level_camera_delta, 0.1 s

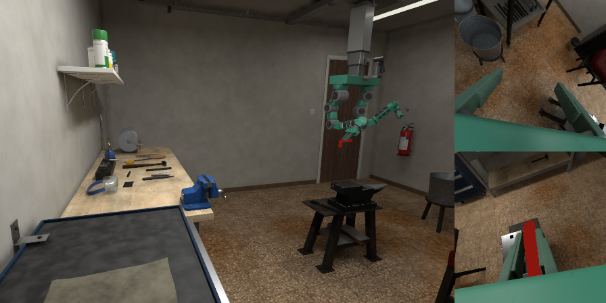R 1002 341 2284, -72 67 -18, -25 0 97, 21. L 1856 231 2766, 40 78 -48, -61 -17 -77, 104. Base. Camera 1372, 0 19 98, 100 -1 0

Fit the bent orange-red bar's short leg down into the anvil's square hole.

R500499500500500500479 L500500500 B500521506
